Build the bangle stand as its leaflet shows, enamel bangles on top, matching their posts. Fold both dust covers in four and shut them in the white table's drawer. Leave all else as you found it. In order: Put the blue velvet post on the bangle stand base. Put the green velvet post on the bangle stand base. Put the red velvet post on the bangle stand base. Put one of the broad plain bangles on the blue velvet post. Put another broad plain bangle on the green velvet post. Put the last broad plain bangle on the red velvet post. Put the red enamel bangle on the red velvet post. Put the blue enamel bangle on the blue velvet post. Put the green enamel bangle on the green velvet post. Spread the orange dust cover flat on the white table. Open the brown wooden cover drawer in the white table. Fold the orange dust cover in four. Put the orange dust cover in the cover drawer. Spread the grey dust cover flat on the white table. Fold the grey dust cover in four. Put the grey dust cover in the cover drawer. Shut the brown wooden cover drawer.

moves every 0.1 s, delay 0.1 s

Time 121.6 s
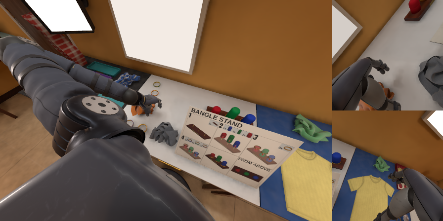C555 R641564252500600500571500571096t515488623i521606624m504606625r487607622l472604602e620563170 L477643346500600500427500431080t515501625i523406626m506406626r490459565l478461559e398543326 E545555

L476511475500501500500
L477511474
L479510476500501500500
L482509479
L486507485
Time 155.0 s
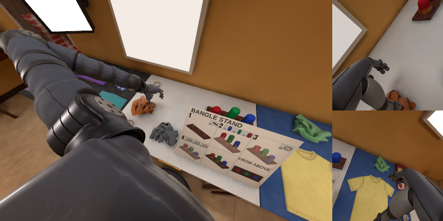C555 R641563252500600500571500571096t515488623i521606624m504606625r487607622l472604602e620563170 L478637365500600500425500434081t515501624i524406625m506405626r490460566l479460559e402537330 E545555

L465503484500496500500e484485477
L465503482500496500500
L466504480500495500500
L467506479499495501500
L469508478499496501500
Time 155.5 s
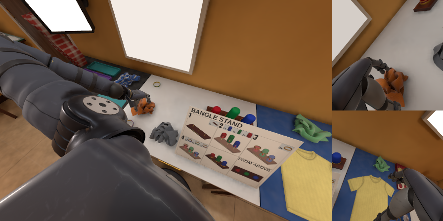C555 R641563252500600500571500571096t515488623i521606624m504606625r487607622l472604602e620563170 L459639355500600500431500428081t515501624i524406625m506405626r490460566l479460559e393532316 E545555

L470511478500496500500
L471513478500496500500
L471513477500496500500
L474513478500496500500
L479512480499496500500
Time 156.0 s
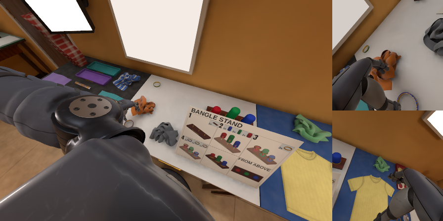C555 R641563252500600500571500571096t515488623i521606624m504606625r487607622l472604602e620563170 L443646342500600501437501423081t515501624i524406625m506405626r490460566l479460559e385537297 E545555

L484509485
L490506490500499501500
L495503495500499500500
hold
hold
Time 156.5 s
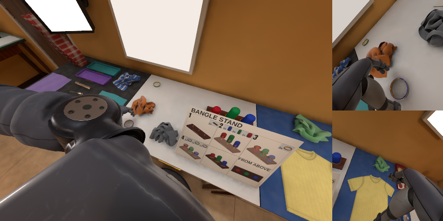C555 R641563252500600500571500571096t515488623i521606624m504606625r487607622l472604602e620563170 L438649337500600500439500421081t515501624i524406625m506405626r490460566l479460559e382539289 E545555

hold
L500503500
L500507500
L500510500
L500512500
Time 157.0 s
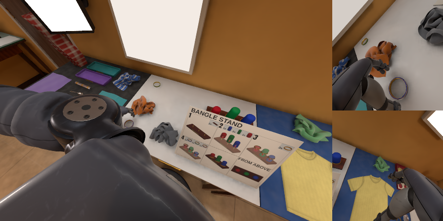C555 R641563252500600500571500571096t515488623i521606624m504606625r487607622l472604602e620563170 L438652337500600500439500421081t515501624i524406625m506405626r490460566l479460559e382542290 E545555

L500513500
L501513499
L500512500
L500511500
L500508500
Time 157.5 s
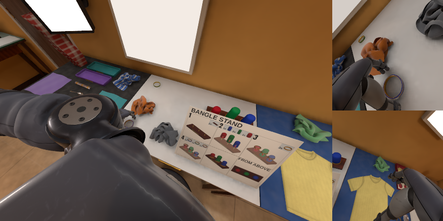C555 R641563252500600500571500571096t515488623i521606624m504606625r487607622l472604602e620563170 L438659337500600500439500421081t515501624i524406625m506405626r490460566l479460559e382549290 E545555

L500505500
hold
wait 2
Lt500492500i500509500m500508500
Lt500488500i500512500m500512500
Lt500488500i500512500m500512500
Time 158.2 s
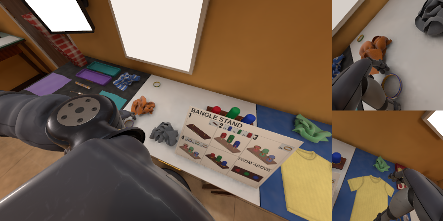C555 R641563252500600500571500571096t515488623i521606624m504606625r487607622l472604602e620563170 L438660337500600500439500421072t515497624i524410625m506410626r490460566l479460559e382550290 E545555

Lt500489500i500512500m500512500
Lt500491500i500505500m500505500
Lt500498500i500501500m500501499
Lt500490500i499502500m500503499r500500498l500500499
Lt501484498i499506499m500507498r500500497l500500497
Lt501482498i499508499m500508498
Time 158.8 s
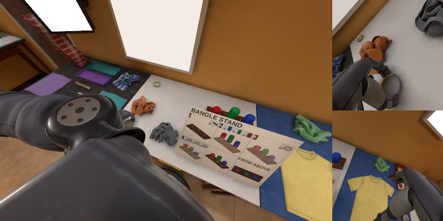C555 R641563252500600500571500571096t515488623i521606624m504606625r487607622l472604602e620563170 L438660337500600500439500421054t515488625i524419625m506419625r490460564l479460557e382550290 E545555

Lt501482498i499510499m500510498r500500497l501500498
Lr500500497l501499498
Li499510499l501499498
Lr500500497l500500498
Ll500500498
Lr500499497l500500498
hold
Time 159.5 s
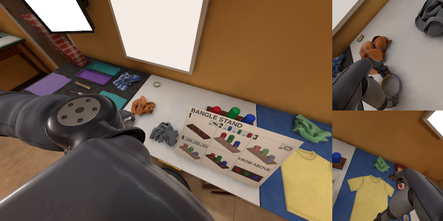C555 R641563252500600500571500571096t515488623i521606624m504606625r487607622l472604602e620563170 L438660337500600500439500421054t515488625i524420625m506419625r490460558l479460553e382550290 E545555

Ll500499498
Lr499499498
hold
L500496500
L500487500r500498499
L501477502500501500500
L505470505500502500500
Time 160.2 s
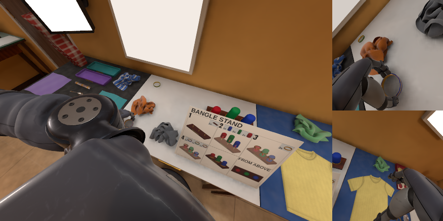C555 R641563252500600500571500571096t515488623i521606624m504606625r487607622l472604602e620563170 L439656337500600500439500421054t515488625i524420625m506419625r490458556l478459551e382544290 E545555

L512470510500502500500
L520477518
L526483523499502500500
L528486524
L529487523500502500500
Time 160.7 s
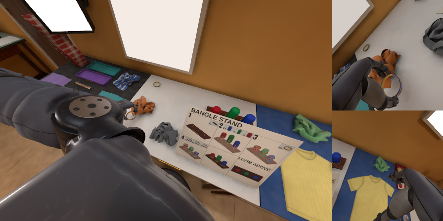C555 R641563252500600500571500571096t515488623i521606624m504606625r487607622l472604602e620563170 L448643346500600499436499423054t515489625i524420625m506420625r490457556l478459551e388533305 E545555

L529487521
L530488519501501500500
L532488519501502500500
L533489519500502500500
L533490517500502500500
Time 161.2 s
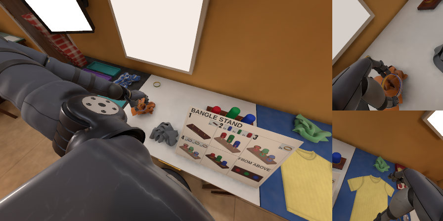C555 R641563252500600500571500571096t515488623i521606624m504606625r487607622l472604602e620563170 L465636358499600500433499425054t515489625i524420625m506420625r490457556l478459551e396532321 E545555

L534491515
L535491515501502499500
L535491515
L535491514500502500500
L535492514500502500500
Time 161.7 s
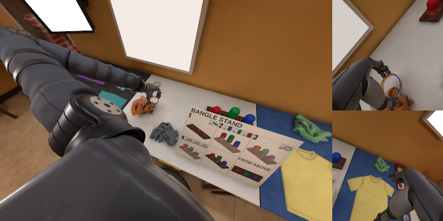C555 R641563252500600500571500571096t515488623i521606624m504606625r487607622l472604602e620563170 L485631366500600500431500428054t515489625i524420625m506420625r490457556l478459551e403542331 E545555

L535492514501502500500
L535491514
L536492514500502500500
L536492513
L536493512501502499500
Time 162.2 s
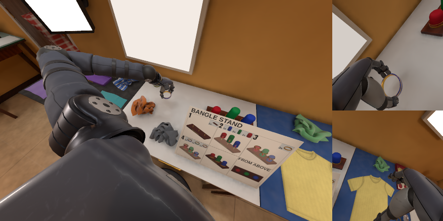C555 R641563252500600500571500571096t515488623i521606624m504606625r487607622l472604602e620563170 L505627374499600499428499430054t515489625i524420625m506420625r490457556l478459551e412559341 E545555

L536493512
L536493511500501500500t501483497i499510499m500510498
L535493510500502500500t499507501i501497501m500498502r500503510l501502509
L531495508
L518497505
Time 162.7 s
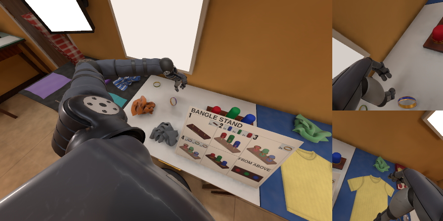C555 R641563252500600500571500571096t515488623i521606624m504606625r487607622l472604602e620563170 L524623380500600499426499433032t516475623i523428625m506428625r490459561l479460556e428572348 E545555

L505499501m500498500r500500502l500500502
Lr500500501
L499500500
B500500497
B500500487
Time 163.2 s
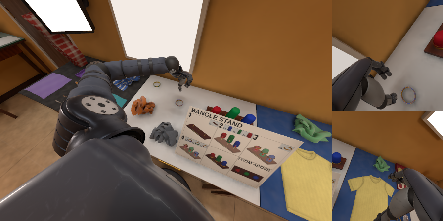C555 R641563252500600500571500571096t515488623i521606624m504606625r487607622l472604602e620563170 L527623381500600500426500433041t515481624i524425625m506425625r490460566l479461560e430573348 E545555

B500500470
R501500498 L502499498 B500500454
B500500443
R501500497 B500500437
B500500436
